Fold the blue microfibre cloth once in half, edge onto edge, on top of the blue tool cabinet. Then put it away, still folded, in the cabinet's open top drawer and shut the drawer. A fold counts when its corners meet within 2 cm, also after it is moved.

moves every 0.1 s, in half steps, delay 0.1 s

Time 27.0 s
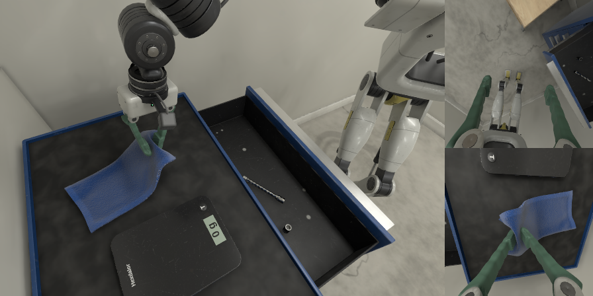C552 R466607330485598489423481439007e539496379 L648587294502600508404500526124e716501301

R518422525491530516500e511446580
R520424526492530515500e509458576
R523428529494530513500e509468568
R525434531498534511500e508476553
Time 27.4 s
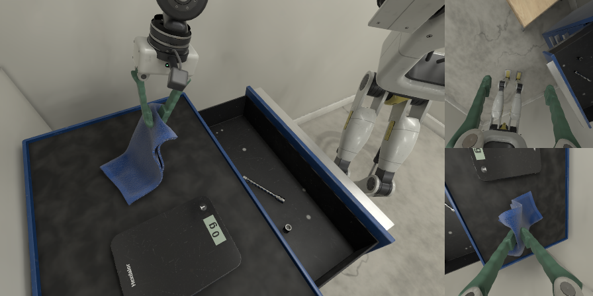C552 R470589335470594486415467460007e541484398 L648587295502600508404500526124e716501301

R527438536499536510500e508484542
R529444537500536508500e504490537
R530448541502534507500e503494530
R532450542499536507500e512484522
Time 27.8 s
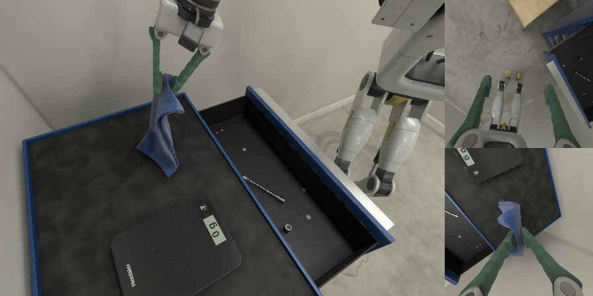C552 R476575343460591493410459483006e543480410 L648587295502600508404500526124e716501301

R535458545499536507500e522476515
R538464548500536506500
R540470551500536500500
R542480555498536496500
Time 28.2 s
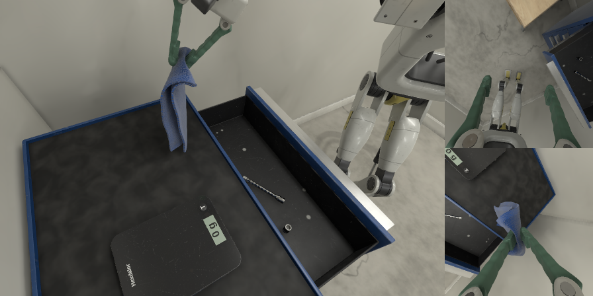C552 R484565353454589503412454507006e546476415 L648587295502600508404500526124e716501301

R542488558498536493500e523478516
R545494560498536490500
R547496562498534490500
R548502560498534490500e513492531
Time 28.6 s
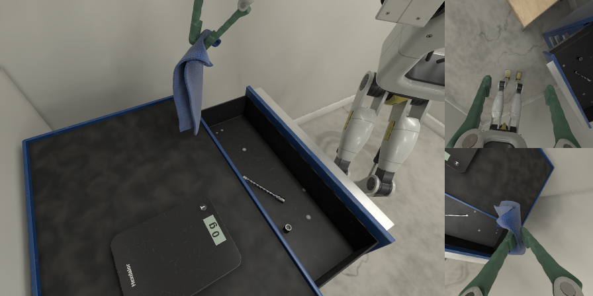C552 R493562366460591513415458531006e551471420 L648587295502600508404500526124e717501301

R547506562497536492500e522482526
R545512560498536493500e517488526
R544522556498534493500e503502530
R539536552500532494500
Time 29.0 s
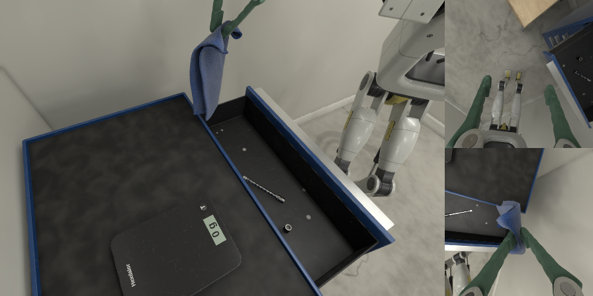C552 R504563379469593520424463553006e554469428 L648586295502600508404500526124e717501301

R535546548500530497500e498506520
R533558547500528497500e499504513
R533564544501526499500e488514513
R533568541500526500500e474526517
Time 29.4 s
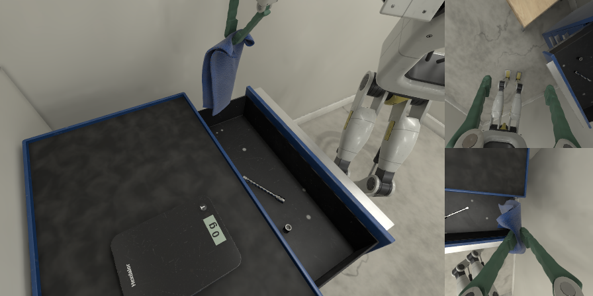C552 R512573390477594526437465569005e554471433 L648587295502600508404500526124e717501301

R529566540500526500500
R521552530500522500500
R515536519500514500500
R509518508500508500500
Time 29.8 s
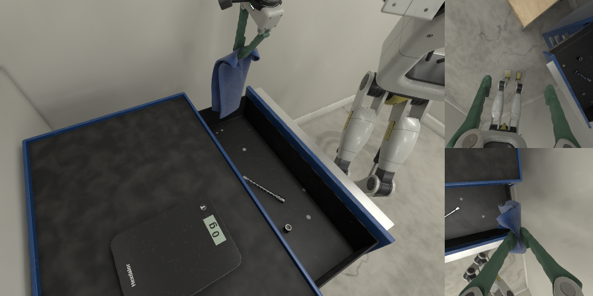C552 R518587399482594530451465580005e548476436 L647587295502600508404500526124e717501301

R504506504
hold
hold
hold
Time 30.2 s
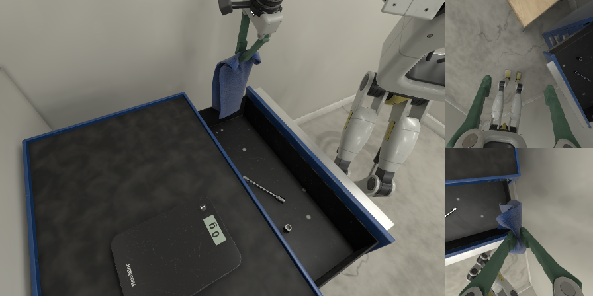C552 R519590400483594530453465581005e547478436 L648587294502600508404500526124e717501301

hold
hold
hold
hold
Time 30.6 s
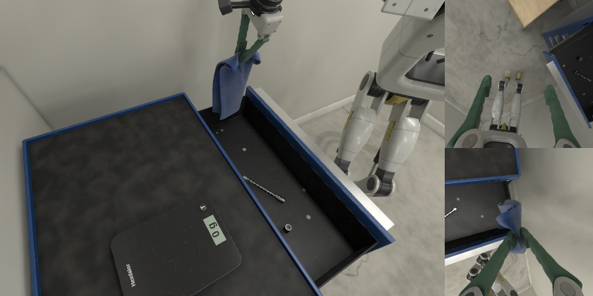C552 R519590400483594530453465581005e547478436 L648587294502600508404500526124e717501301

hold
hold
hold
hold
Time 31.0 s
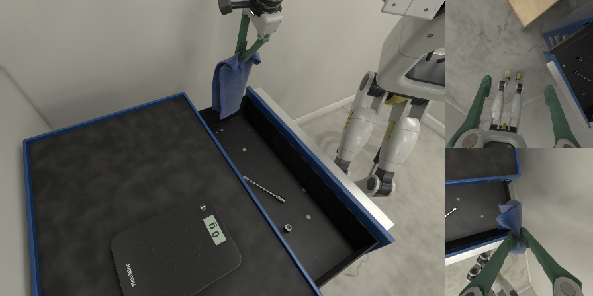C552 R519590400483594530453465581005e547478436 L648587295502600508404500526124e717501301

hold
hold
hold
hold
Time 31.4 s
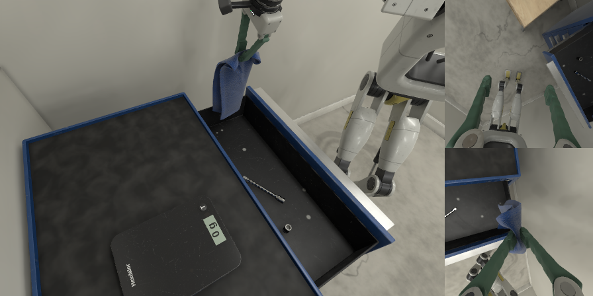C552 R519590400483594530453465581005e547478436 L648587295502600508404500526124e717501301

hold
hold
hold
hold
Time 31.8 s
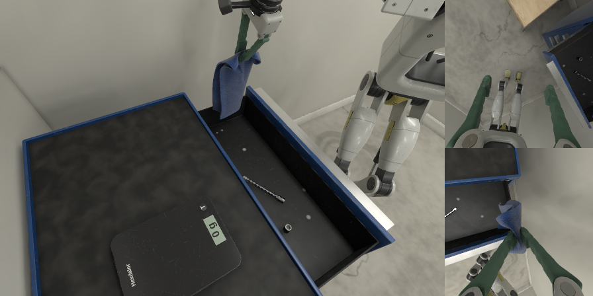C552 R519590400483594530453465581005e547478436 L648587295502600508404500526124e717501301

hold
hold
R500536500504500504500
R500572500510500507500
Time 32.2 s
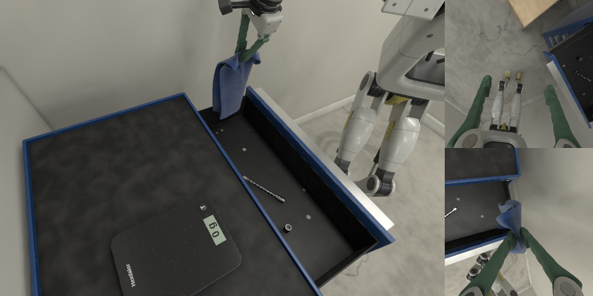C552 R519590400483594530453465581005e547478436 L648587295502600508404500526124e717501301

R501586496513500506500
R504580487510502507500
R516564471e472532421
R529550453e488518418
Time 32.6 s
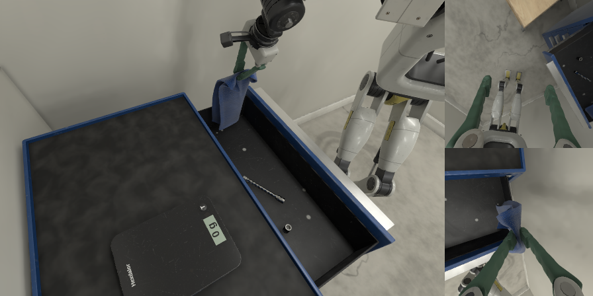C552 R520606399479590538455457578005e537487422 L647587294502600507404500526124e717501301

R537544442496498499500
R537546436493500496500
R534550436490500493500
R535554438488500492500
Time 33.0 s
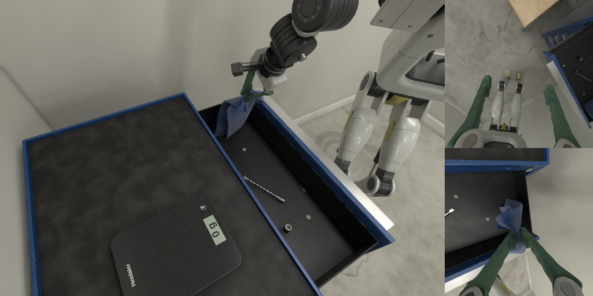C552 R527617387479591537455458579005e534492405 L648586294502600507404500526124e717501301

R536554440485500492500
R534554442485500492500
R533556443484500491500
R532558445483500492500
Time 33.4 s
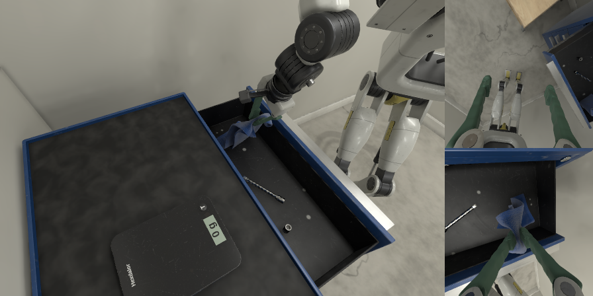C552 R534629373484594529453467582005e532499395 L648587295502600507404500526124e717501301

R529560448483500492500
R528560452485500492500
R525558455488500492500
R524558459487500494500
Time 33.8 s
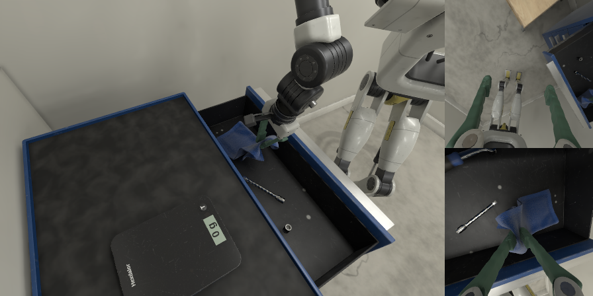C552 R541643362490598518452479585004e530508388 L648587295502600507404500526124e717501301

R520554464488500495490
R516550471491500495500
R514546475491500495500
R515540478493500496531
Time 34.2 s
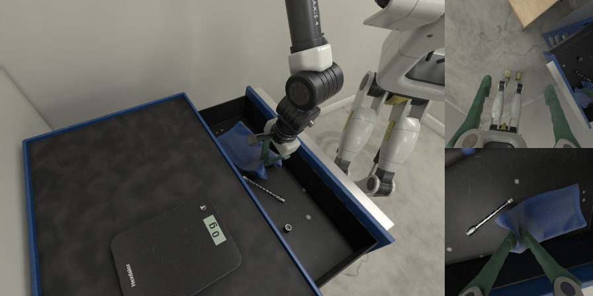C552 R545655354494599512451487586004e529517382 L648587295502600507404500526124e717501301

R506524487494500497500
hold
R500500500
hold
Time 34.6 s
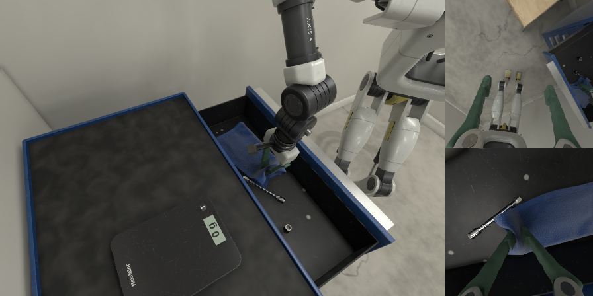C552 R547660351496600508451491587016e528521380 L648587294502600508404500526124e717501301

hold
R501496499
R500480500
R500462500
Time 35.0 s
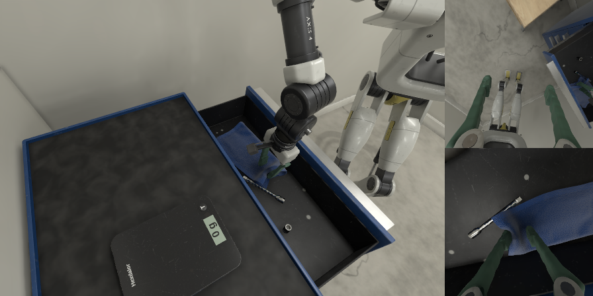C552 R547660351496600508451491587035e528521380 L648587294502600508404500526124e717501301

R501442501
R504428504500500500494
R512424508500500497500
R522426512498500493488
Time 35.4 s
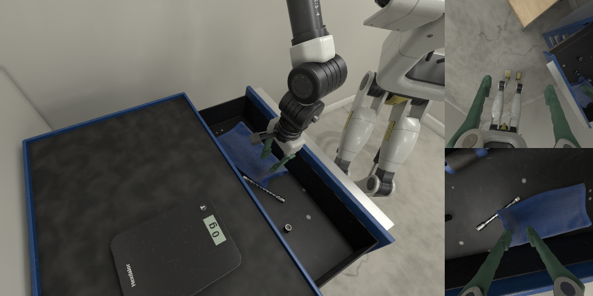C552 R548648351496600507451492587035e528513387 L648587295502600508404500526124e717501301

R526428516495500490500
R526432516495500490497
R522448512498500493500
R515466508500500494500
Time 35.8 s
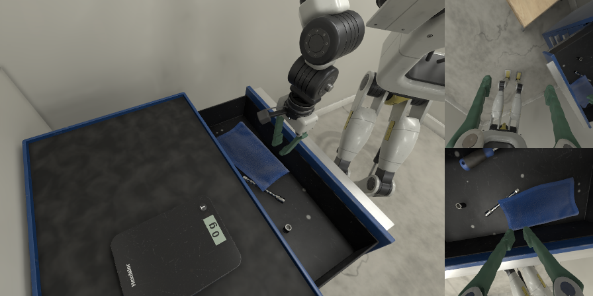C552 R553632354502600503450498587020e527506402 L648587295502600508404500526124e717501301

R506482503
R501494501
hold
R500500500
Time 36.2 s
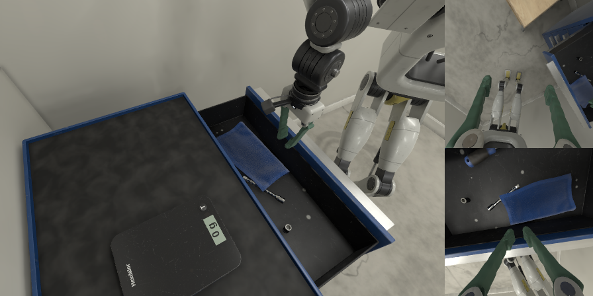C552 R555627355504600503450500587020e527504406 L648587294502600508404500526124e717501301

hold
hold
R512508473503500503500
R525518447507500507500
R532524432509500508500
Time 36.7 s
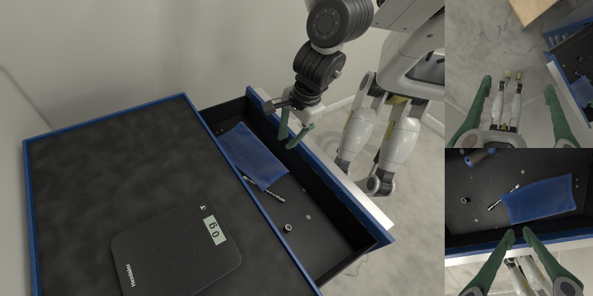C552 R556628353504600504450499587020e528503402 L648586295502600507403500526124e717501301

R536526422509500508500 L501502496
R539530416510500509500e547528372
R542530416510500509500e537560385
R539530419510500509500e538562399
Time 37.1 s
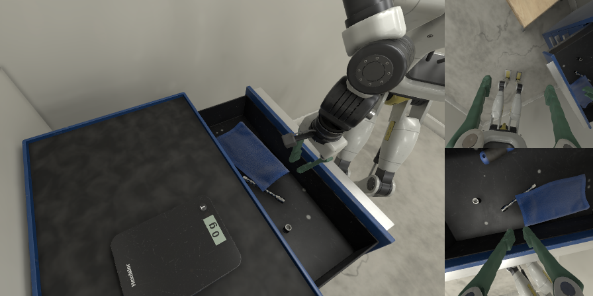C552 R564634336497599512451488586020e539504372 L648587294502600507404500526124e716501301

R532524432507500507500e536554422
R526520445505500507500e529550442
R523516451505498507500e515568454
R521514457503498506500e503588464
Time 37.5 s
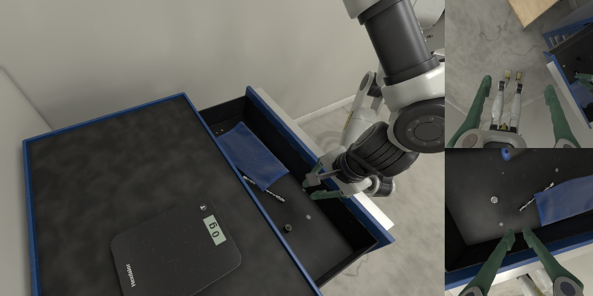C552 R571639321491598519452479585020e547516354 L648587294502600508404500526124e716501301

R517516464504500504500e500598476
R510510474e499578486
R505506491e498538496
R501498496e499504501
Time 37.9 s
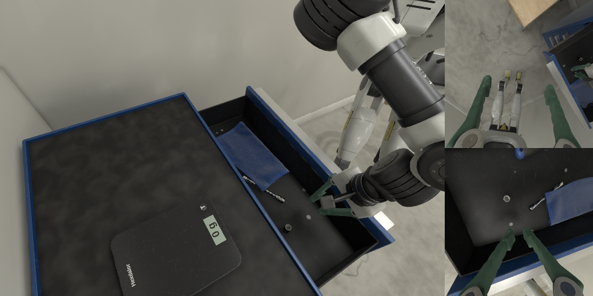C552 R575642313488597523452474584020e548535348 L647587294502600508404500526124e716501301

Re500500500
hold
hold
hold
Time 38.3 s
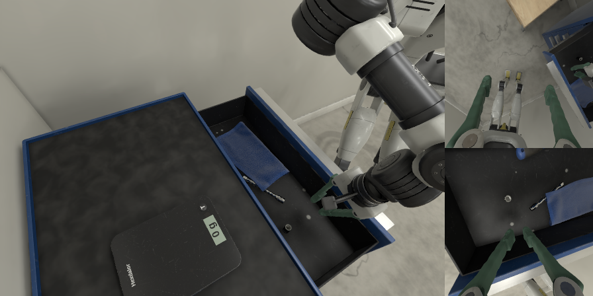C552 R575642313488597522452475584020e547536348 L648586295502600507404500526124e716501301

hold
R486508509493526502503e486488512
R471518520486552503507e468476535
R464522524482560502500e458470551
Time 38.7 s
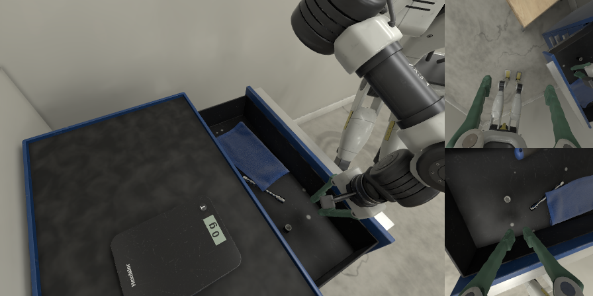C552 R574643314489597521459476588020e546535349 L648587294502600508404500526124e716501301

R464522524480560504503e457482556
R464522524480560504500e454498559
R464522524482560502504e452516564
R463520526482560502500
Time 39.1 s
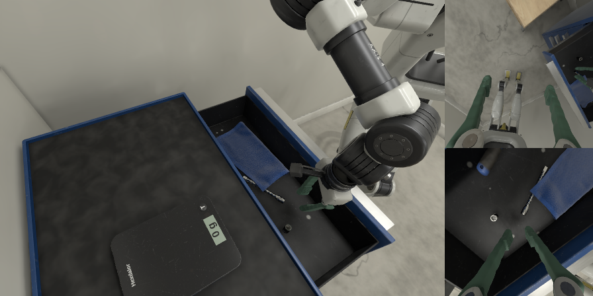C552 R566648319493599511503489599030e537531360 L647587294502600508404500526124e716501301

R464520521482558502500
R467526524485554502500
R472528518485546502500
R483538509490528502500e492508515
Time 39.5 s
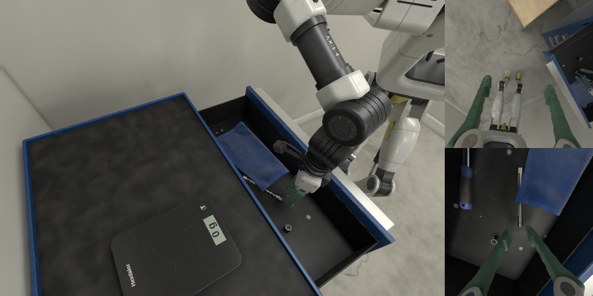C552 R558653324494600500546502589034e528536374 L647587295502600508404500526124e716501301

R493546505497508500503e505506488
R500540500e508506483 L501500499
R500532500500500500474e509500481
R500518500
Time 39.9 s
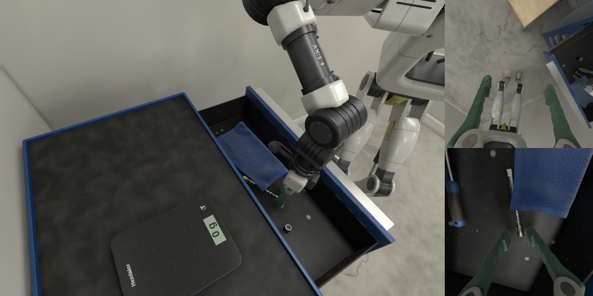C552 R556661326494600497556506582037e528538374 L648587294502600508404500526124e716501301

hold
hold
hold
hold
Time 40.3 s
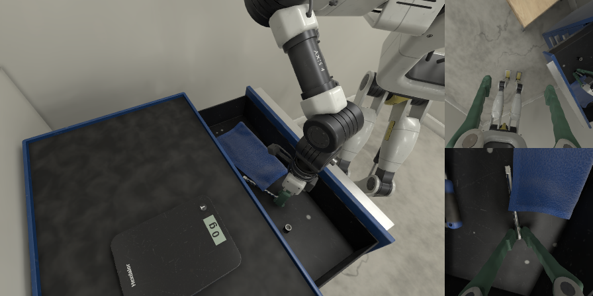C552 R556664326493600497557506582015e529538373 L648587294502600507404500526124e717501301

R500500500500498500494
R500500500500500500504
R500502500500500500500
hold
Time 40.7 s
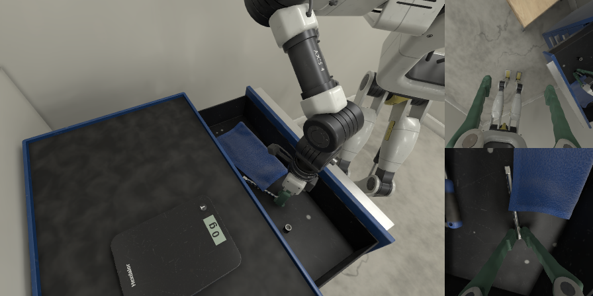C552 R556664325493600497556506583014e529538373 L648587294502600508404500526124e717501301

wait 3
R491502495
R485500489
R482502487
R481502485
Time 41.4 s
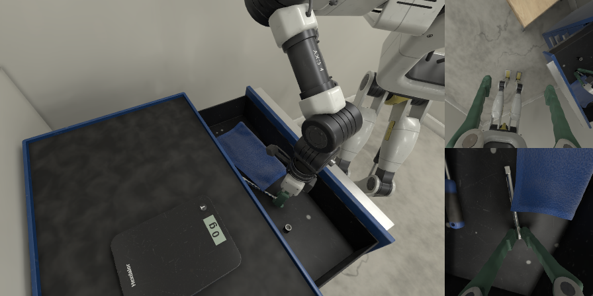C552 R555664324494600497556506583014e529537373 L648587294502600508404500526124e717501301

R482502487
R484502488500500500520
R491500492
R496500496
